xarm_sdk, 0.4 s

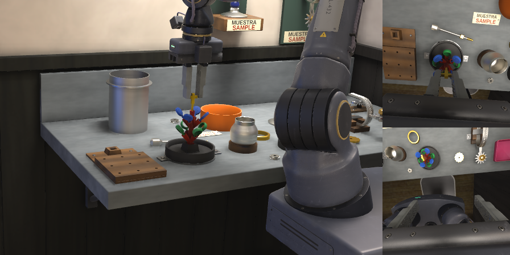R 306 -133 327, 0 0 -100, 0 -100 0, 110. L 430 244 152, 2 0 -100, 0 -100 0, 21. Base. Camera -792 911 499, 84 -46 -29, -46 -88 6
right.set_servo_cartesian([306.4, -133.4, 327.4, 180.0, 0.1, 0.0])
right.set_gripper_position(850)
left.set_servo_cartesian([430.2, 244.0, 152.5, 179.9, -1.2, -0.2])
left.set_gripper_position(160)
base.move(0.0, 0.0, 0.0)

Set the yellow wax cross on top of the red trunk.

right.set_servo_cartesian([306.6, -133.6, 327.3, 179.9, 0.1, 0.0])
left.set_servo_cartesian([430.1, 244.4, 139.1, 179.9, -1.5, -0.1])
left.set_gripper_position(0)
